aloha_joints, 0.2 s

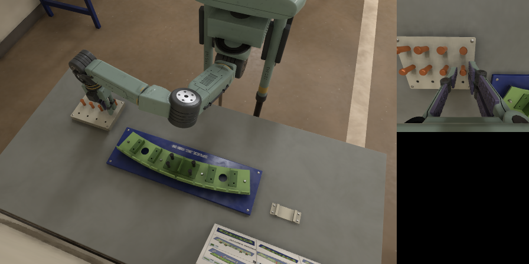R joints 3 109 85 96 71 93 79, 532 -411 924, 0 0 -100, -1 100 0, 24. Torso joints 603. Base. Camera 985 176 1823, -45 -20 -87, -36 93 -3
[0.048, 1.894, 1.477, 1.678, 1.235, 1.621, 1.381, 0.20, 0.603, 0.000, 0.000, 0.000]

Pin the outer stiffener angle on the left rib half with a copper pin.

[0.049, 1.894, 1.477, 1.678, 1.235, 1.621, 1.381, 0.07, 0.603, 0.000, 0.000, 0.000]
